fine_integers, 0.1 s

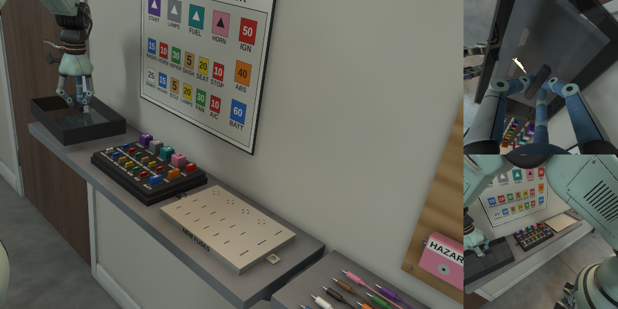R 528 245 93, 0 0 -100, 95 -31 0, 6, tips 0 -18 146, 4 5 145, -6 5 143. Base. Camera -297 -698 552, 80 40 -44, 49 -86 11
52845,24526,9285,25408,18434,-37,577,0,-1820,14557,368,516,14525,-613,531,14332,0,0,0

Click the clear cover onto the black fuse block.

52168,21241,12085,25427,18426,-61,3993,0,1629,12185,-3039,-1881,10425,2762,-1576,10831,-1,-13,0
